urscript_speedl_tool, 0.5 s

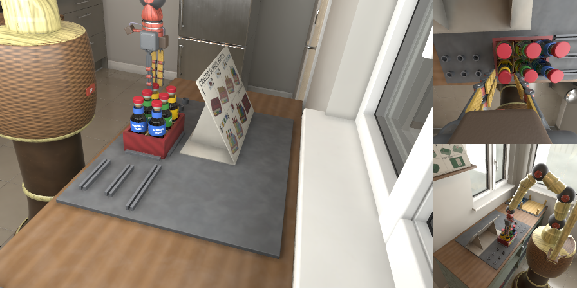R -173 449 1078, 1 100 0, -23 1 -97, 46. Base. Camera 649, 5 53 85, 100 -9 0

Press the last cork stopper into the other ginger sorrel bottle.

speedl(in_tool([-0.015, 0.015, -0.088, 0.00, 0.00, 0.00]), a=5)
rq_move(120)
set_base([0.000, 0.000, 0.000])
